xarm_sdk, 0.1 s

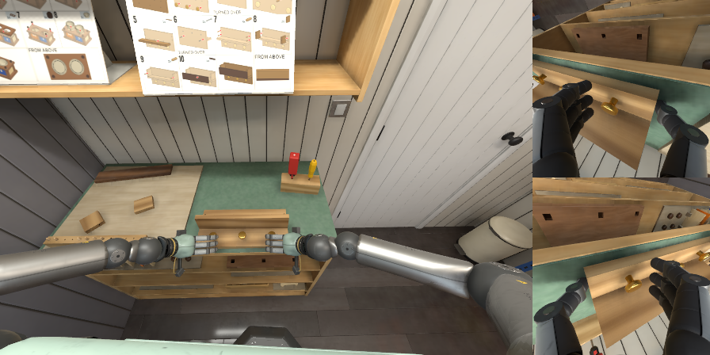R 474 -34 902, 41 48 -78, -27 87 40, 88, tips 0 -56 144, 23 50 147, 0 49 147, -23 50 147. L 457 262 902, 46 -43 -77, 18 90 -40, 89, tips 0 57 144, 23 -50 147, 0 -50 147, -23 -49 147. Base. Head 2 47. Camera 135 5 1643, 68 3 -73, 4 -100 0
right.set_servo_cartesian([474.0, -34.2, 902.1, 152.6, 29.1, -176.9])
right.set_gripper_position(592)
right.move_thumb(0.0, -56.2, 143.7)
right.move_index(23.0, 49.7, 146.6)
right.move_middle(0.0, 49.4, 146.7)
right.move_ring(-23.0, 49.8, 146.5)
left.set_servo_cartesian([457.3, 261.9, 902.3, -152.9, 29.6, -177.1])
left.set_gripper_position(601)
left.move_thumb(0.0, 57.3, 143.8)
left.move_index(23.0, -49.8, 146.7)
left.move_middle(0.0, -49.5, 146.5)
left.move_ring(-23.0, -49.5, 146.8)
base.move(0.0, 0.0, 0.0)
head.move(2.3, 47.0)

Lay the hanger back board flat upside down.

right.set_servo_cartesian([479.6, -21.9, 901.5, 149.9, 29.5, -176.8])
right.set_gripper_position(348)
right.move_thumb(0.0, -19.6, 140.6)
right.move_index(23.0, 50.0, 146.6)
right.move_middle(0.0, 49.7, 146.7)
right.move_ring(-23.0, 50.1, 146.5)
left.set_servo_cartesian([466.0, 249.5, 899.5, -150.1, 30.3, -177.2])
left.set_gripper_position(482)
left.move_thumb(0.0, 20.3, 141.7)
left.move_index(23.0, -49.4, 146.6)
left.move_middle(0.0, -49.5, 146.4)
left.move_ring(-23.0, -49.5, 146.7)
base.move(0.1, 0.0, 0.0)
head.move(2.2, 47.0)
